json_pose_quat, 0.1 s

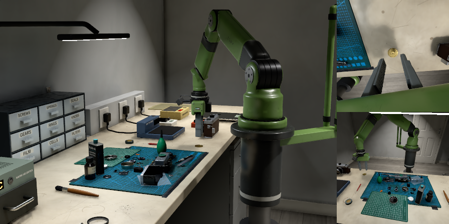R 482 -78 41, 0 0 -100, 81 -59 0, 38. Camera -933 726 432, 89 -42 -18, -43 -90 -1
{"arm": {"position": [0.482, -0.078, 0.041], "rotation": [0.001, -0.891, -0.455, 0.000], "gripper": 0.038}}

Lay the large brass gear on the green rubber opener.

{"arm": {"position": [0.482, -0.078, 0.035], "rotation": [-0.001, -0.890, -0.455, 0.000]}}
